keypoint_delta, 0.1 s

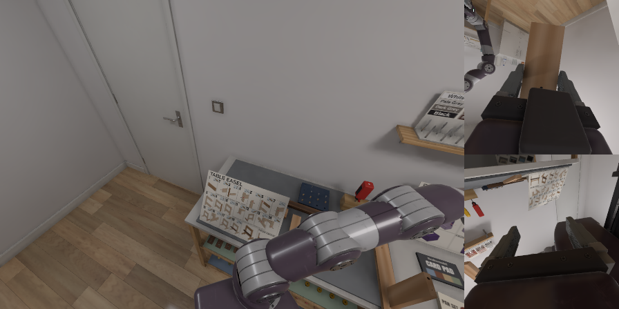R 260 812 -142, -25 -1 97, -97 -1 -25, 94. L 641 524 82, 14 62 -77, 99 -1 17, 70. Base. Head 75 42. Camera 953, 0 66 75, 100 0 0

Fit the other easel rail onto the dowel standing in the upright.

R499500500500499500500500501 L499499501490499497509499501 B524488533
